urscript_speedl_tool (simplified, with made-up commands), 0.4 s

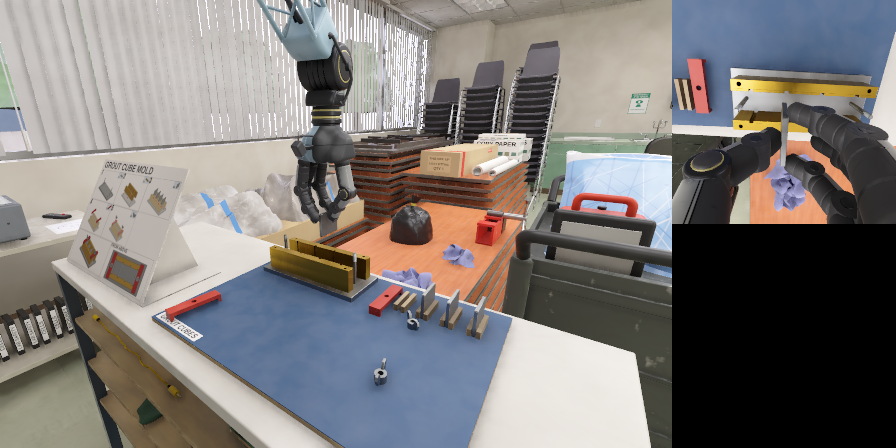R -20 183 672, -1 100 2, -81 -2 59, 28, tips 0 -13 176, 30 11 179, 0 38 178, -30 11 178. Camera 1220, -1 31 95, 100 2 0

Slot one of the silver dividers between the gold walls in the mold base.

speedl(in_tool([-0.001, 0.206, 0.046, 0.00, 0.00, 0.00]), a=5)
rq_move(232)
set_thumb([0.000, 0.000, 0.000])
set_index([0.000, 0.000, 0.000])
set_middle([0.000, 0.000, 0.000])
set_ring([0.000, 0.000, 0.000])
